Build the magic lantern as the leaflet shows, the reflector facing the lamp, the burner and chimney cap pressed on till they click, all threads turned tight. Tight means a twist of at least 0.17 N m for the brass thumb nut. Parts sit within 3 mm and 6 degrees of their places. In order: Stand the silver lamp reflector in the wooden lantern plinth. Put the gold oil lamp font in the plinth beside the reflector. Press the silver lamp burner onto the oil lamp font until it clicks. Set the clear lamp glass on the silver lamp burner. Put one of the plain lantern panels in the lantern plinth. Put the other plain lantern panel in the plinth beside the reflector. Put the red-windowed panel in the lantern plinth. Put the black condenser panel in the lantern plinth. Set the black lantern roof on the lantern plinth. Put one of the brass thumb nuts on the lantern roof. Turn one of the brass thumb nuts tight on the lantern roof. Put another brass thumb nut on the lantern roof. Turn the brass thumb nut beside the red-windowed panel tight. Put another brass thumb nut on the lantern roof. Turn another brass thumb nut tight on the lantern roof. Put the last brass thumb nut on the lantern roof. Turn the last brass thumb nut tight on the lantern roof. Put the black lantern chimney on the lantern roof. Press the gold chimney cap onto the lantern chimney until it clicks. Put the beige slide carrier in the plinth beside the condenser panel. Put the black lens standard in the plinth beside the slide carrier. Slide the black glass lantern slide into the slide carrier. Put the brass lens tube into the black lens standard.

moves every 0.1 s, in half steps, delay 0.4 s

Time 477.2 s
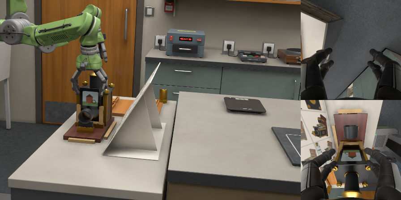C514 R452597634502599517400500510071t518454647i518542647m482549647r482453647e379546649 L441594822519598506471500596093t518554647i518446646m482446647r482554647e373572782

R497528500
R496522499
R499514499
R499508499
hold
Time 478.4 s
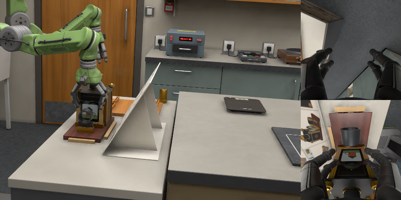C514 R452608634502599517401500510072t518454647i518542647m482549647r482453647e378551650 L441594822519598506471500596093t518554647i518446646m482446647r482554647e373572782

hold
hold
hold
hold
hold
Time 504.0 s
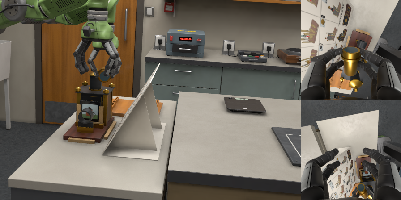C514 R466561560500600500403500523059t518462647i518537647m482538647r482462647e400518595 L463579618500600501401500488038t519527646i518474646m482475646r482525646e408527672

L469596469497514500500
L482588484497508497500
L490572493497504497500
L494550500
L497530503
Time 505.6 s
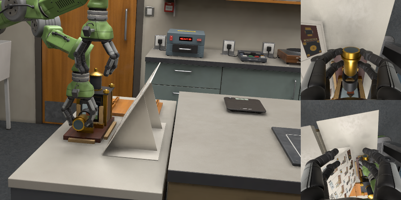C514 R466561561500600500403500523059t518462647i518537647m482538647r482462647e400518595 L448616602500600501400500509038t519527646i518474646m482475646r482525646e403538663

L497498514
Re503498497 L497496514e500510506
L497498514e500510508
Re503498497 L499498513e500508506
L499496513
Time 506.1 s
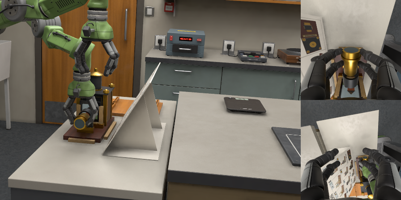C514 R466561560500600500403500523059t518462647i518537647m482538647r482462647e400518595 L449616605500600503400500509038t519527646i518474646m482475646r482525646e403539665

L500498514
L500498514
L497498514
L499496513500498500500
L499498513
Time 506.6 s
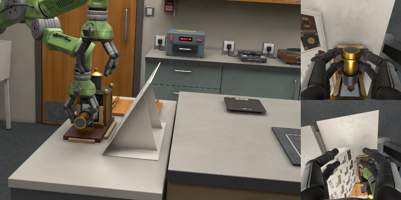C514 R466561560500600500403500523059t518462647i518537647m482538647r482462647e400518595 L449616608500600502400500510038t519527646i518474646m482475646r482525646e402542668

L499498510
L499498507
hold
hold
Lt500489497i500517495m500514495r500485496
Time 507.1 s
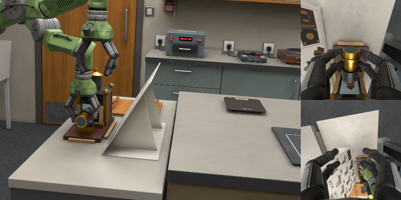C514 R466561561500600500403500523059t518462647i518537647m482538647r482462647e400518595 L449616611500600502400500509038t519527646i518474646m482475646r482525646e401544670

Lt500496499i500506499m500505499r500495499
Lt500501500i500499500m500499500r500501500
Lt500501500i500499500m500499500r500501500
Lt500502500i500499500m500499500r500502500
Li500499500m500499500
hold
Lt500499500
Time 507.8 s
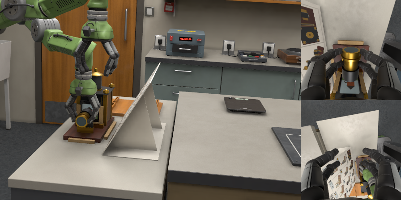C514 R466561560500600500403500523059t518462647i518537647m482538647r482462647e400518595 L449616611500600503400500509041t519529646i518472646m482474646r482527646e401544670

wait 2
L499496504
L497488503
L497480500
L496474490
L496474479
L496482462i500499500m500497500r500501500
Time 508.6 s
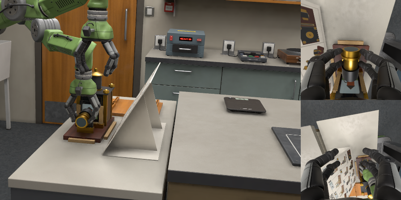C514 R466561560500600500403500523059t518462647i518537647m482538647r482462647e400518595 L449615611500600503400500509043t519529646i518471646m482472646r482528646e401544670

L493496450t500498500i500502500m500502500r500498500
L493510456t500493500i500505500m500505500r500496500
L494520469m500505500
L496522482i500505500m500505500r500496500
L497518492t500496500i500504500m500504500r500496500
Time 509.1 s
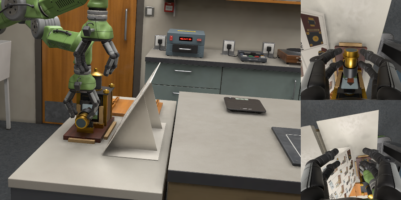C514 R466561561500600500403500523059t518462647i518537647m482538647r482462647e400518595 L449610605500600503400500509043t519529646i518471646m482471646r482529646e403537663

L497508500i500504500m500504500r500496500
L497500503t500499500r500498500
Lt500495498i500510497m500510497r500491497
Lt500499500i500502500m500502500r500499500
Lt500495499i500507498m500507498r500493498
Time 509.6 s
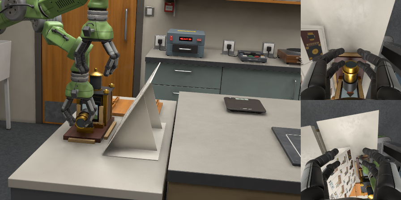C514 R466561560500600500403500523059t518462647i518537647m482538647r482462647e400518596 L448616597500600503400499509028t519521646i518477646m482478646r482523646e405533657

Lt500502502i500496502m500495502r500503502
Lt500503501
hold
Lm500498500
hold
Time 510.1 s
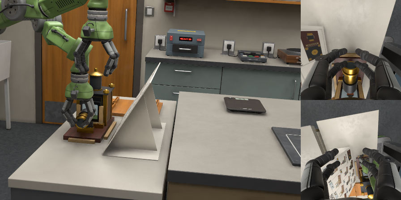C514 R466561560500600500403500523059t518462647i518537647m482538647r482462647e400518595 L448616597500600503400500509016t519516645i518485645m482485645r482516645e405533657

hold
L497496506
hold
hold
hold
hold
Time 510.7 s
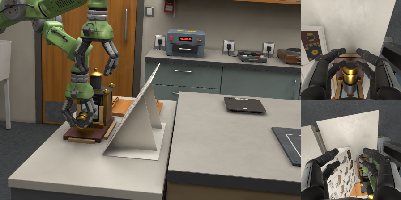C514 R466561560500600500403500523059t518462647i518537647m482538647r482462647e400518595 L448615597500600503400500509024t519520646i518480647m482480646r482520647e405533658

L497498506
L497498508
L497498511
L497498514
L499498516
L499498516
L499498516
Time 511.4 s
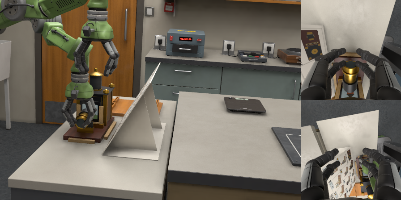C514 R466561560500600500403500523059t518462647i518537647m482538647r482462647e400518595 L448615598500600503400500509024t519520646i518480647m482480646r482520647e404534659

L499498516
L499498513
L499498513
L499498516
L499498516
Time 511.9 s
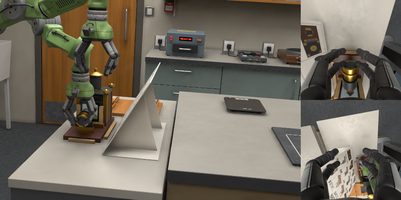C514 R466561561500600500403500523059t518462647i518537647m482538647r482462647e400518595 L448615602500600502400500509024t519520646i518480647m482480646r482520647e403537662

L500498514
L499498513
L497498514
L497498514
L500498511
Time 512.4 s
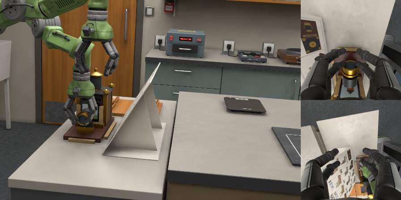C514 R466561561500600500403500523059t518462647i518537647m482538647r482462647e400518595 L449615605500600502400500509024t519520646i518480647m482480646r482520647e403539665

L499500510
hold
hold
hold
L497498494
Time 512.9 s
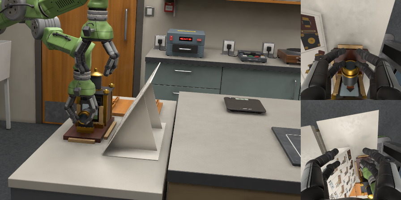C514 R466561560500600500403500523059t518462647i518537647m482538647r482462647e400518595 L449615607500600502400500509024t519520646i518480647m482480646r482520647e402541667

L496494484
L496478473
L494462469
L494440472
L496422479
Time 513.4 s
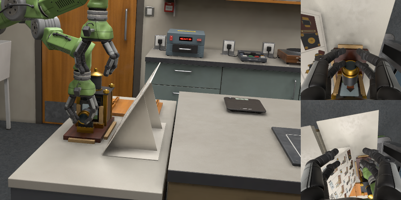C514 R466561561500600500403500523059t518462647i518537647m482538647r482462647e400518595 L449615606500600503400500509024t519520646i518480647m482480646r482520647e403540665

Re504498499 L494410483e504464484
L494408483e504458482
Re506504497 L496414484e506452480
L497434489e507460482
L497468494
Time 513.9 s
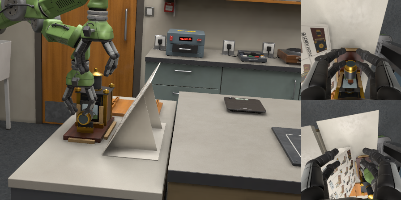C514 R466561560500600500403500523059t518462647i518537647m482538647r482462647e400517595 L448601598500600503400500509024t519520646i518480647m482480646r482520647e403531660

hold
hold
hold
hold
hold
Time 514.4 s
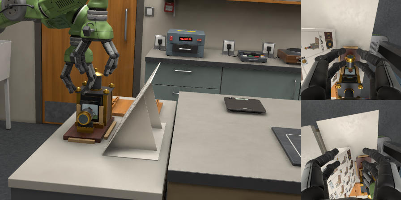C514 R466561560500600500403500523059t518462647i518537647m482538647r482462647e400518595 L448585595500600503400500509024t519520646i518480647m482480646r482520647e404524657

hold
hold
hold
hold
hold
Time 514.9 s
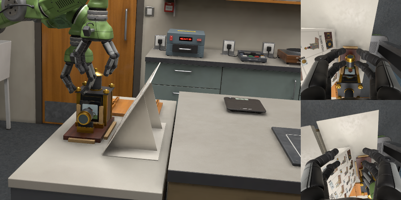C514 R466561561500600500403500523059t518462647i518537647m482538647r482462647e400518595 L448585595500600503400500509024t519520646i518480647m482480646r482520647e404523657

hold
hold
hold
hold
hold
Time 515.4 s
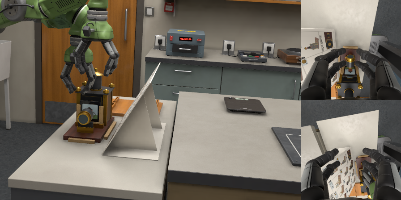C514 R466561560500600500403500523059t518462647i518537647m482538647r482462647e400518595 L448585595500600503400500509024t519520646i518480647m482480646r482520647e404523657

done
